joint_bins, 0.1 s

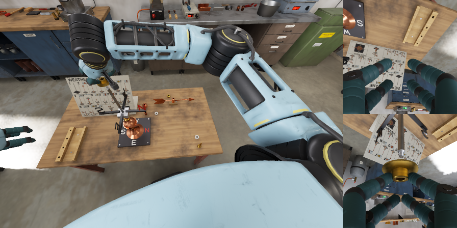R joints 98 8 -84 89 62 -74 -31, 546 114 500, 60 29 -75, -44 90 0, 19, tips 19 -17 131, 19 19 132, -19 10 129, -19 -7 129. L joints 105 105 -102 127 77 -67 -65, 434 422 397, 50 0 -87, -1 100 0, 21, tips 19 19 131, 19 -19 131, -19 -19 131, -19 19 131. Torso joints 796. Base. Camera 119 -21 782, 51 -18 -84, -34 -94 0

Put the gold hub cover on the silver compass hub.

127 128 127 129 127 129 129 10 128 128 128 128 128 128 128 128 128 128 128 128 128 128 128 128 128 128 128 49 128 128 128 128 128 128 128 128 128 128 128 128 128 128 128 128
